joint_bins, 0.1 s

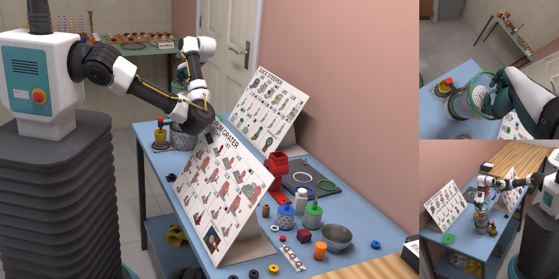R joints 25 53 119 80 -90 -18, 457 -310 253, 3 2 -100, 64 77 4, 13, tips 17 27 106, 18 66 108, 6 43 71, -10 41 62, -21 40 56. Torso joints 331. Base. Camera -1059 -759 822, 87 19 -45, 24 -97 4

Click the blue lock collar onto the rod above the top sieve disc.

131 129 128 130 126 130 33 128 128 128 128 128 128 128 128 128 128 128 129 128 128 130 128 128 128 128
